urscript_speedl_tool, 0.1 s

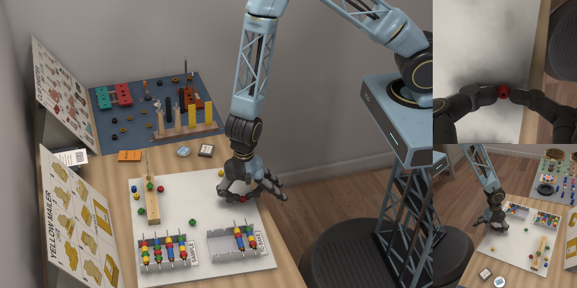R 85 1208 1209, 3 100 1, 98 -3 19, 14, tips 0 -22 157, 30 122 159, 0 16 159, -30 120 161. Camera 1228, 0 63 77, 100 0 0

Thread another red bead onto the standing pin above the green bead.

speedl(in_tool([0.002, -0.011, -0.055, 0.00, 0.00, 0.00]), a=5)
rq_move(255)
set_thumb([0.000, 0.017, 0.004])
set_index([0.000, -0.025, 0.017])
set_middle([0.000, -0.015, 0.008])
set_ring([0.000, -0.025, 0.019])
